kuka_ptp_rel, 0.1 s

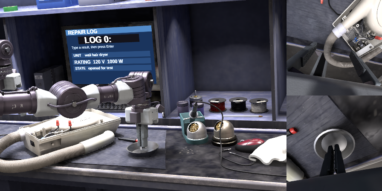R joints 72 36 16 19 -44 -104 21, 572 -558 939, -15 0 -99, -27 -96 4, 5. L joints 134 -14 -134 83 -37 48 -167, 508 -79 1078, 0 0 -100, 0 -100 0, 104. Torso joints 735. Camera -829 -1184 1507, 89 38 -24, 37 -92 -10

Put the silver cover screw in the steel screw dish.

R: PTP_REL {A1 -0.16, A2 -0.05, A3 -0.48, A4 -0.19, A5 0.99, A6 0.61, A7 -0.82}
R: GRIP(0.0)
